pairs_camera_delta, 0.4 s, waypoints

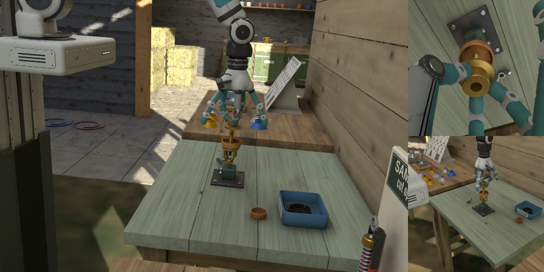R 87 -51 1148, -6 95 30, -8 -30 95, 27, tips 0 -21 146, 90 -29 145, 13 17 146, -12 17 146, -89 -29 145. Base. Camera 483, 6 -95 -30

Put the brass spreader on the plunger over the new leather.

position x=-1 y=+9 z=+4 rotation rx=-0.6 ry=-0.3 rz=+2.1 grip=-15 thumb thumb_x=+0 thumb_y=+8 thumb_z=-4 index index_x=+0 index_y=+0 index_z=+0 middle middle_x=-4 middle_y=-7 middle_z=-3 ring ring_x=+4 ring_y=-6 ring_z=-3 little little_x=+0 little_y=+0 little_z=+0 | base forward=+0 left=+0 turn_left=+0.0
